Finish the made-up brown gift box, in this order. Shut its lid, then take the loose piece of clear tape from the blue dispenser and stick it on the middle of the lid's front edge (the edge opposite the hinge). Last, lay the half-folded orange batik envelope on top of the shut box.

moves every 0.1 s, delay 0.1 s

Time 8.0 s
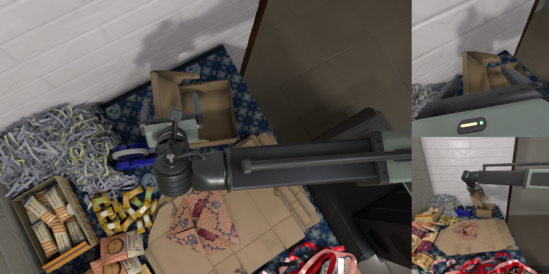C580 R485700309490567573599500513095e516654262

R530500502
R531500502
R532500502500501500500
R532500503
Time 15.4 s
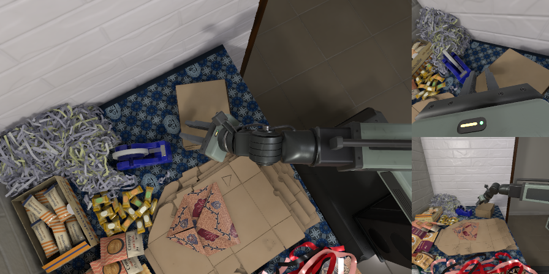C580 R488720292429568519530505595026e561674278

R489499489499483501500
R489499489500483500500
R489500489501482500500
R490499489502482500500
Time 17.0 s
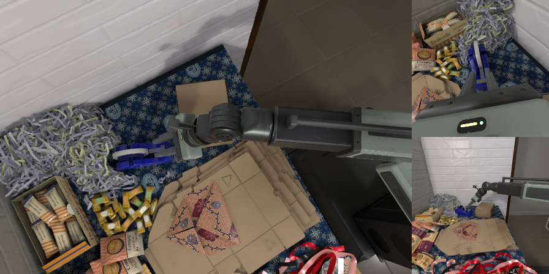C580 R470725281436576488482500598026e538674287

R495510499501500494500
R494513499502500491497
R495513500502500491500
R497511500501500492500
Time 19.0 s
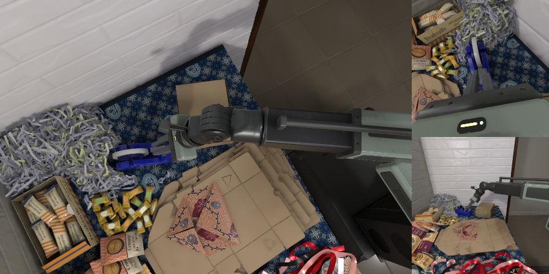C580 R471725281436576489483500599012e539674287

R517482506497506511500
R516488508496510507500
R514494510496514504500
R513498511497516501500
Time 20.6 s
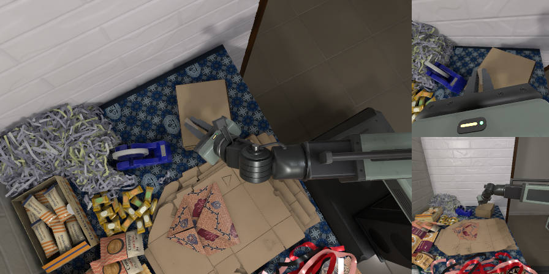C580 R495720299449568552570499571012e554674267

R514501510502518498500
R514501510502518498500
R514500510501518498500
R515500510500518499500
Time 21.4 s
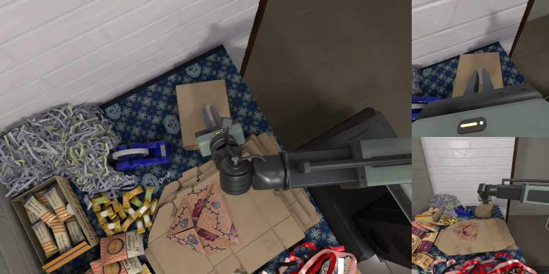C580 R508720309485568571598498522012e543675263

R510500506499511502500
R506500503499507501500
R503500501500504501500
hold
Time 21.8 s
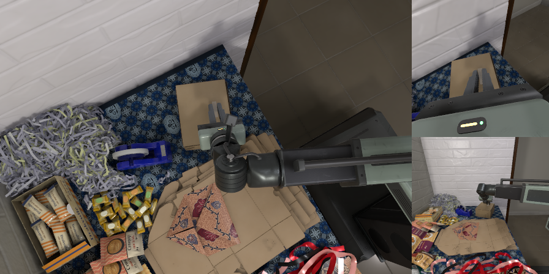C580 R511721310490568572599500513012e542675264

R500500500
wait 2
R502501501499500499500
R505503501498500499500
R509505502497499500500
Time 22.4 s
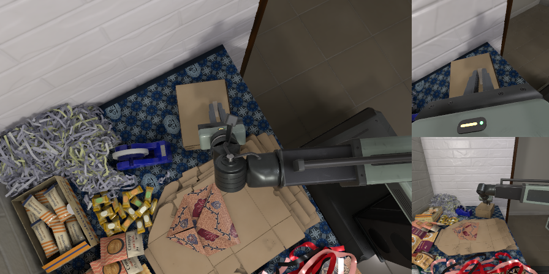C580 R512721310491569571599500513012e542675265

R512507502496499499500
R512507502495500499500
R508507502495500499500
R504505501
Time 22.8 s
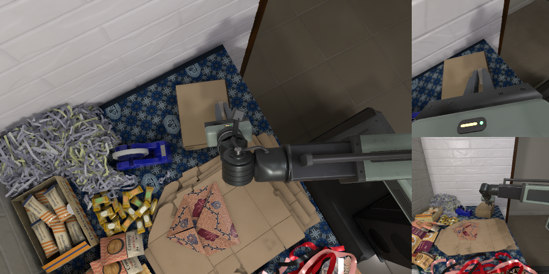C580 R516724311491574567599499513012e547675268

R501503500498500500509
hold
hold
hold
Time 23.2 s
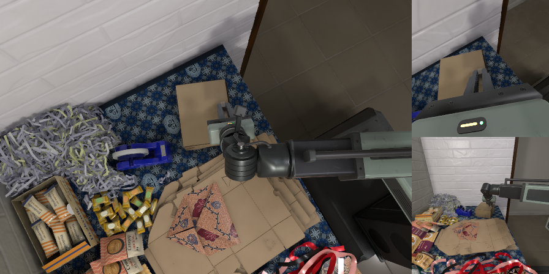C580 R516725311491575565599500514012e547675269

hold
hold
hold
hold
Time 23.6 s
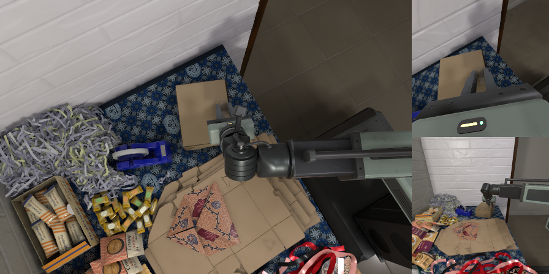C580 R516725311491575565599500513021e547675269

hold
hold
hold
R500498500501500500500
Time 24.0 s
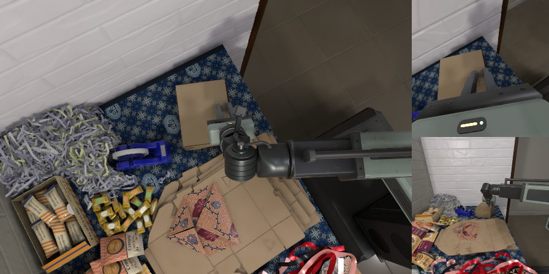C580 R516725311491575565599500513021e547675269

R500496500502500500479
R500496500502500500500
R500497500
hold
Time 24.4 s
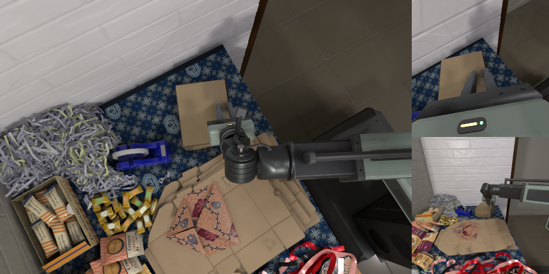C580 R516724311491574567599499513021e547674268

R500500500
R500502500499500500500
R500503501498500500500
R500503501
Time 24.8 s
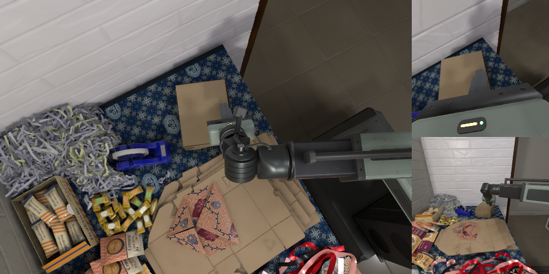C580 R516724311491575566599500513000e547674269

R500503500499500500500
R500502499499500500500
R500501500
R500501500
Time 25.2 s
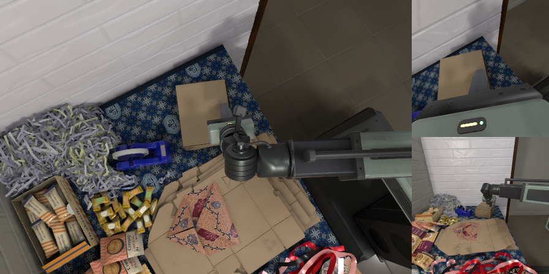C580 R516725311491575565599500513000e547675269

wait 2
R498498500501500500500
R495495500503500500522
R490491500505498502500
R484488500506496505500
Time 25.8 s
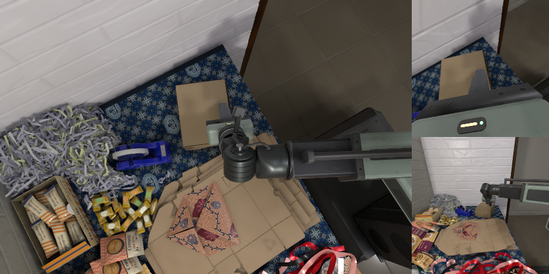C580 R514723311490572568599500515000e546675267

R479489498504494509500
R476491495502491512500
R474492491499490513500
R473494487497490514500
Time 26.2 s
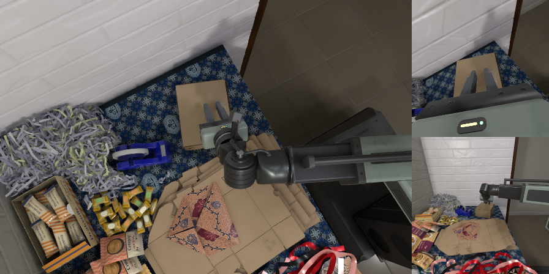C580 R504719309470567568595516526022e548674265

R473495483495489514500
R474496480494489514500
R475496476492490514500
R477496473491490513500
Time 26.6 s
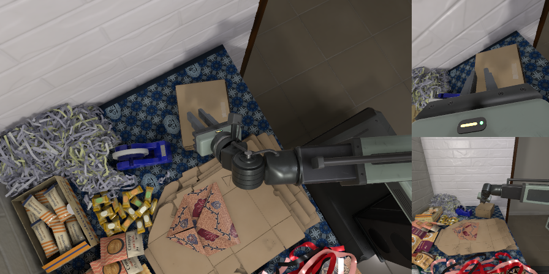C580 R492717300447564556585537537022e552674265

R480496471490490512500
R482496469488489512500
R484497467487489510500
R487497466487490509500
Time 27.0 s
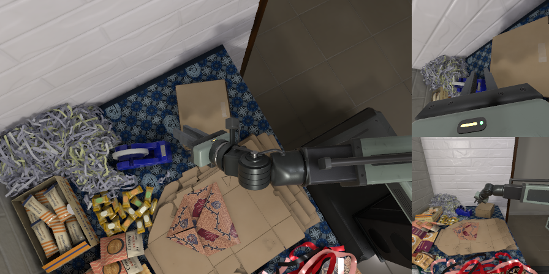C580 R485716289432562538573555541022e556674265

R490496465486490508500
R493496463486489507500
R496496462485489505500
R498496461485489504500
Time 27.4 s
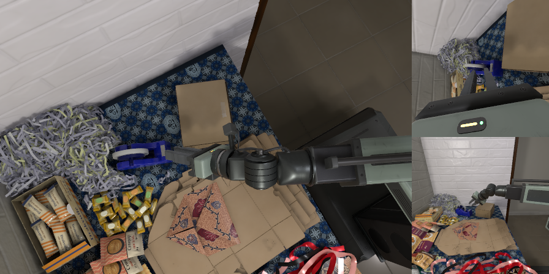C580 R480714271420559511559572537022e559675265

R502495461485489503500
R506495460485489502500
R510495460485488501500
R513494460485488500500
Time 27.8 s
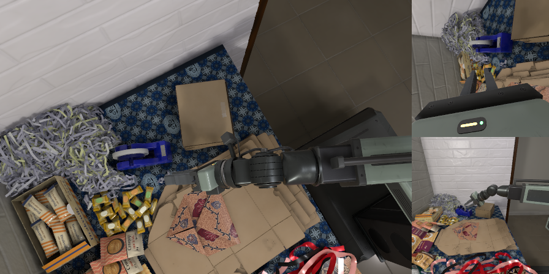C580 R482712256418556489551581529022e562675266

R518493460485487499500
R522492460486487499500
R526491462488487499500
R527490465489487499500
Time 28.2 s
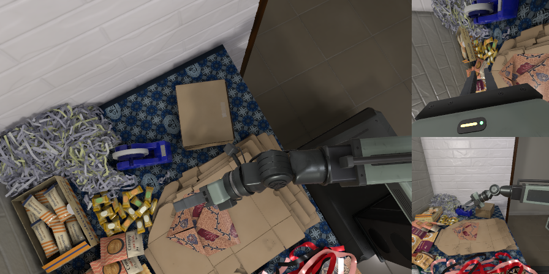C580 R492709237424551461547586520022e568675266

R522491474492490500500
R515494483495493500500
R509497491
hold
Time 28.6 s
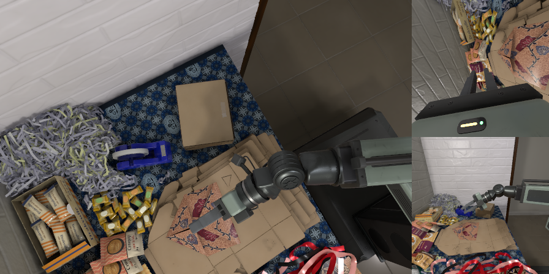C580 R499706229428547449545588518022e572675265

hold
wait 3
R500499500
hold
hold
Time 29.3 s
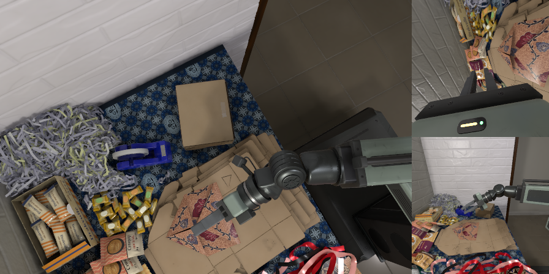C580 R499706229428547448545588518022e572675266

R500500500
R500504500e499503500
R500510500e499510500
R500517500e499517500
R500524500e499521500
R500527500e498522499
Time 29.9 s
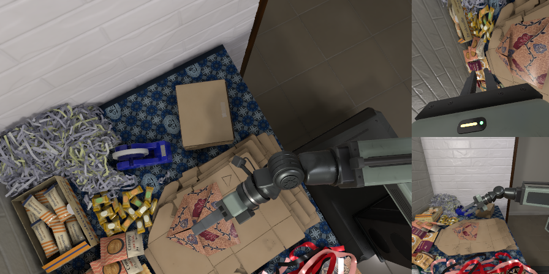C580 R499713229429548449545587518022e571681266

R500527500e498522499
R500524500e499521500
R500524500e499521500
R500524500e499521500
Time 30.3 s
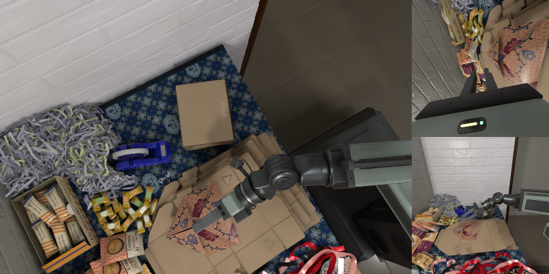C580 R499723229429548449546587519022e571691265

R500524500e499521500
R500523500e500521500
R500521500e500521501
R500515500e501519502
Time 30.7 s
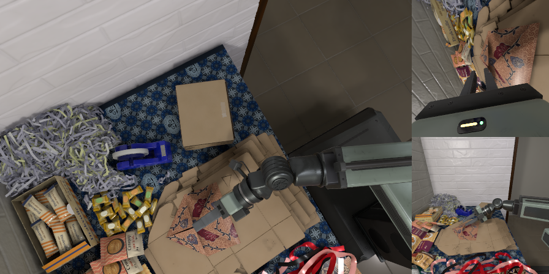C580 R499732228429548449546587518022e571701265

R500507500e501511501
Re500503501
hold
R500500500
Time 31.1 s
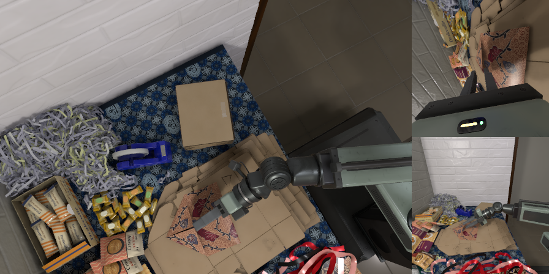C580 R499735229428547449545588518022e572704266

hold
hold
R499501500501501500500
R498502499502504500500
R496504498504507500500
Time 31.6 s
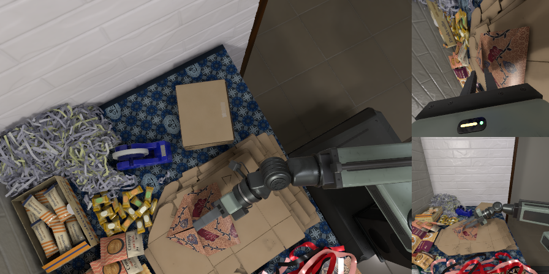C580 R498736228427548451546587518022e572704264

R494506497505509500500
R492507496505508500500
R492506496505506499500
R492505497503504499500
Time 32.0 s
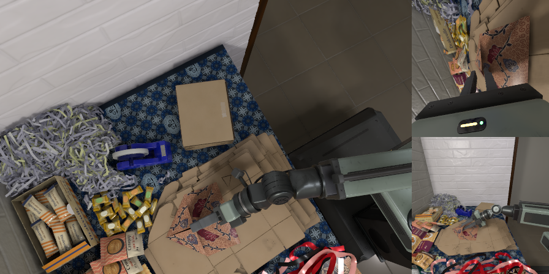C580 R495739227423552464548585519022e571704256

R493503497502502499497
R495503498501501499500
R497500499
R498500500
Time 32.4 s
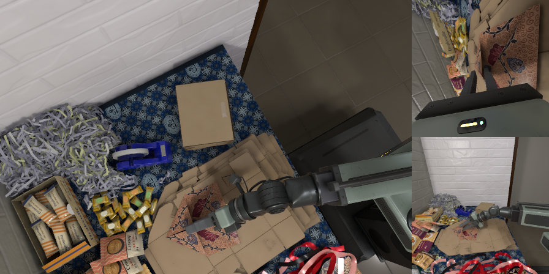C580 R493740226422553466550585520019e569704254

R499500500500500499497
hold
R500499500500500500497
hold
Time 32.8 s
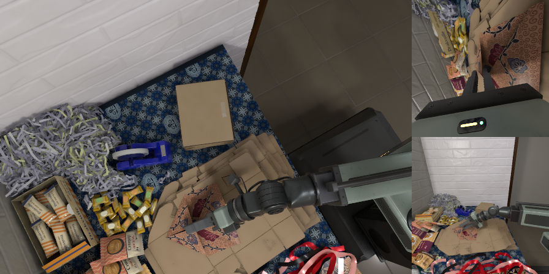C580 R492740226423553466550585519013e569704254

R500500500501500500497
hold
R500499500500500499497
hold
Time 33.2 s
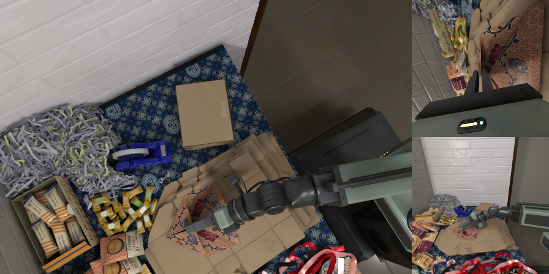C580 R492740226423554466550584520004e569704253

R500500500500500500497
hold
hold
hold
R500497500
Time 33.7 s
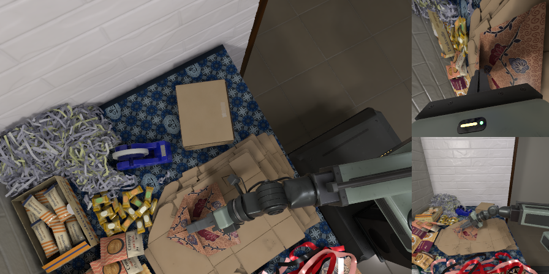C580 R492740226423554466550584520002e569704253

R500491500500500501506e501493501
R500485501e501486501
R501479500e501481501
R500473500e502478501
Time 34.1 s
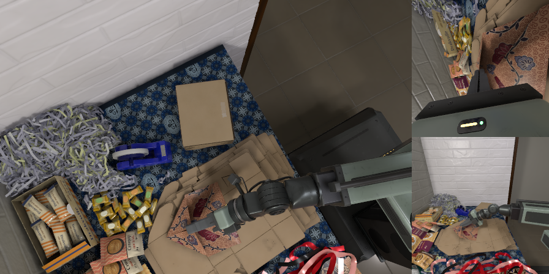C580 R493734226422553466550585520002e569698253

R500472500e502478501
R500474500e501478501
R500476500e500479501
R500476500e500479501
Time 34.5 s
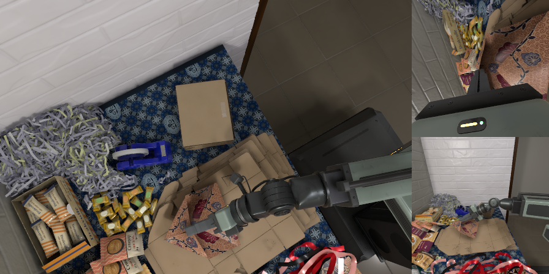C580 R492722226422552466549585520002e569688254

R500476500e500479501
R500476500e500479501
R500476500e500479501
R500476500e501479501
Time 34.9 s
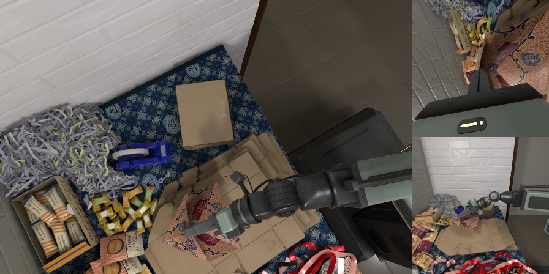C580 R493713226422552466549585520002e569678254

R500477500e500479500
R500481500e498479500
R500488500e498485500
R500495500e499494500
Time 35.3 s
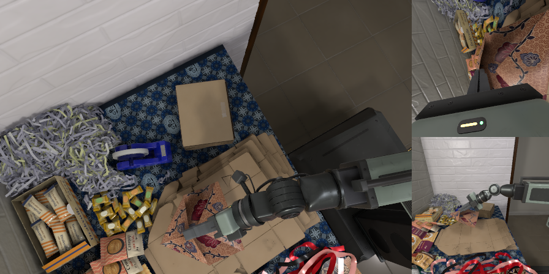C580 R493705226423554466550584520002e569669253

hold
hold
hold
hold
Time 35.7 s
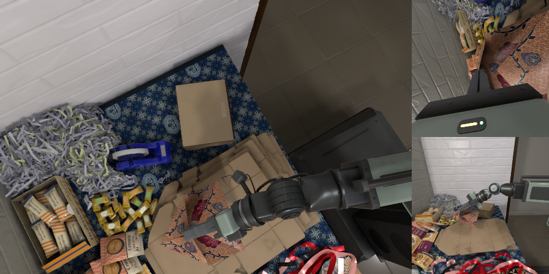C580 R493705226423554466550584520002e569669253

hold
hold
hold
hold
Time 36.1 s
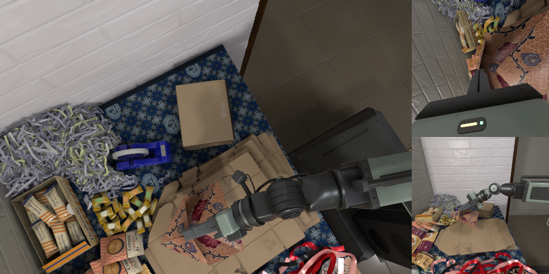C580 R493705226423554466550584520002e569669253

hold
hold
R500500508500501500490
R500500517
R499501529500502499500
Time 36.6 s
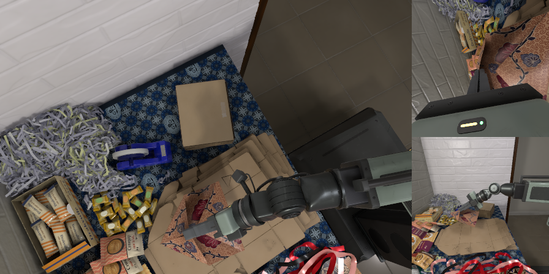C580 R493705228422554467550584520002e569669256

R499501540500504499500
R499501548500505499500
R499502550501505499500
R499502551501505499500
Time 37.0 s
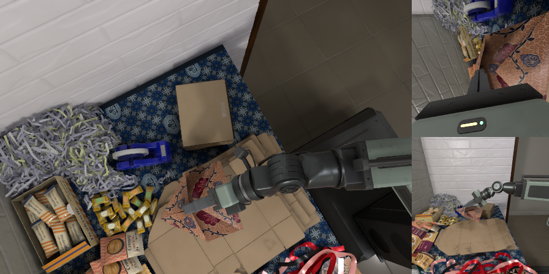C580 R492706246421554471552584517002e570669270

R499501551500505499500
R499502551500505499500
R498502551501505499500
R498501551501506499500
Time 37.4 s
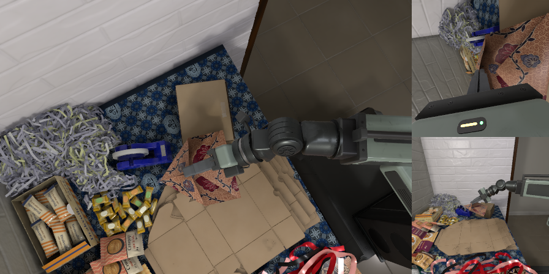C580 R491706272420555477554583513002e570669285

R499502551501506499500
R500502551501505499500
R499502550501505499500
R499505545501505497500
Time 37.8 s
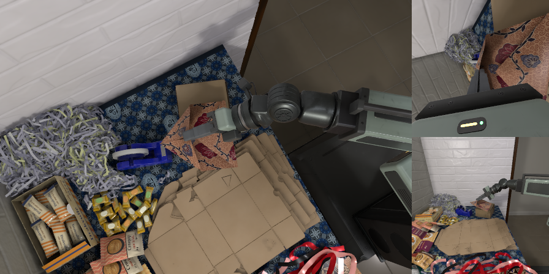C580 R491707294419557484556582510002e569669300

R499509537501504495500
R499516524501503491500
R499522511502501488500
R500523504502501487500
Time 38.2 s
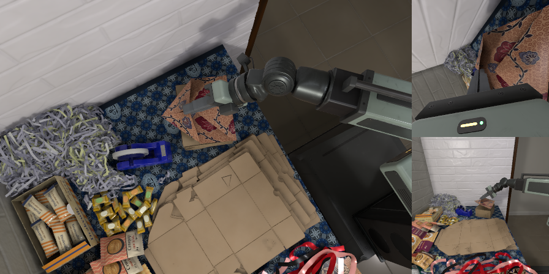C580 R490714306426566488566575509002e564669307

R500520502502501488500
R500513500501500492500
R500507499501500495519
hold
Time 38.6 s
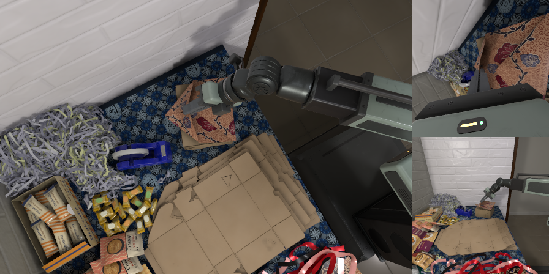C580 R490719306435575489574566510002e558669307

R500501500
hold
R500500500
hold
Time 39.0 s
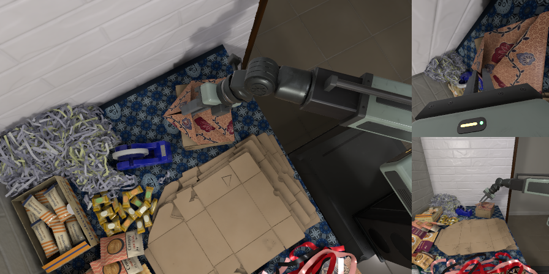C580 R491720306436576490575565510021e558669307

hold
hold
R503499500
R506498501499500501500
R510496502499500502500
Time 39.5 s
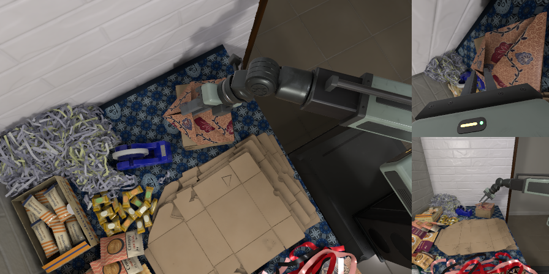C580 R492719306435575489574566509021e560669307

R513493502500500504500
R512488501500500507500
R508483501499500510535
R501477500498500513500
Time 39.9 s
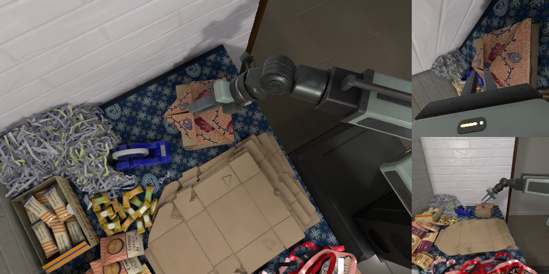C580 R497715307428568489567573509021e569669307

R495472499498500515500
R490470499498500516500
R488471499498500515500
R490477499498500511500
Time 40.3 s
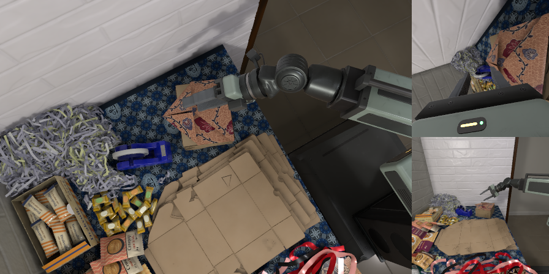C580 R493703306414550487550587507056e574669308

R494485499499500507500
R497492500
hold
R500498500500500501500
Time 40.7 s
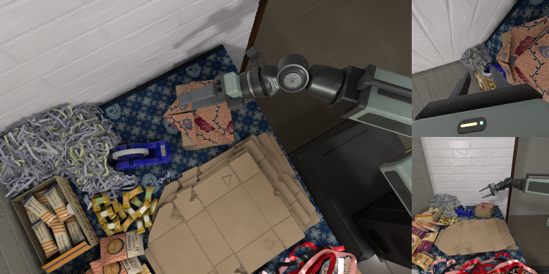C580 R491699306411544487544590506056e575669308

hold
R500500500500500500500
hold
hold
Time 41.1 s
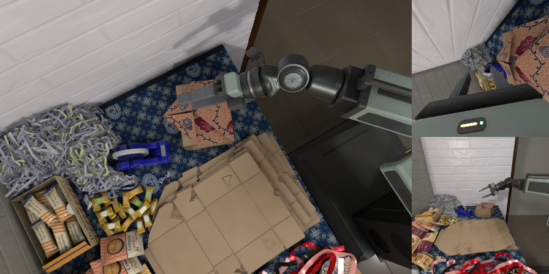C580 R491699306411544487544590506056e575669308

hold
hold
hold
hold
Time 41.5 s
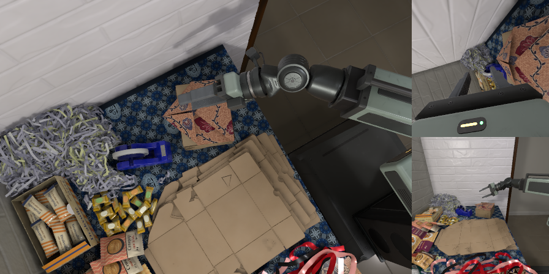C580 R491699306411544487544590506056e575669308

done
